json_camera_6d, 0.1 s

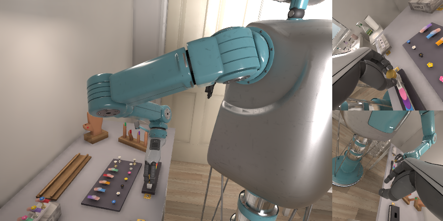R 219 -77 1030, -7 94 35, -37 30 -88, 10, tips 15 29 124, 15 65 125, 6 43 74. L -55 232 725, -7 94 35, 3 -35 94, 23, tips 15 -29 124, 25 -67 125, 6 -65 126. Base. Camera 532, 7 -94 -35
{"right": {"position": [0.219, -0.077, 1.030], "rotation": [0.927, 0.190, -0.324, -0.369, 0.299, -0.880], "gripper": 0.010, "thumb": [0.015, 0.029, 0.124], "index": [0.015, 0.065, 0.125], "middle": [0.006, 0.043, 0.074]}, "left": {"position": [-0.055, 0.232, 0.725], "rotation": [-0.997, -0.077, 0.006, 0.033, -0.346, 0.938], "gripper": 0.023, "thumb": [0.015, -0.029, 0.124], "index": [0.025, -0.067, 0.125], "middle": [0.006, -0.065, 0.126]}, "base": [0.000, 0.000, 0.000]}

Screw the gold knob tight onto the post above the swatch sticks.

{"right": {"position": [0.219, -0.077, 1.030], "rotation": [0.927, 0.190, -0.324, -0.369, 0.299, -0.880], "gripper": 0.010, "thumb": [0.015, 0.029, 0.124], "index": [0.015, 0.065, 0.125], "middle": [0.006, 0.043, 0.074]}, "left": {"position": [-0.056, 0.233, 0.725], "rotation": [-0.965, 0.023, -0.260, -0.251, -0.354, 0.901], "gripper": 0.027, "thumb": [0.015, -0.025, 0.124], "index": [0.024, -0.069, 0.125], "middle": [0.006, -0.068, 0.126]}, "base": [0.000, 0.000, 0.000]}
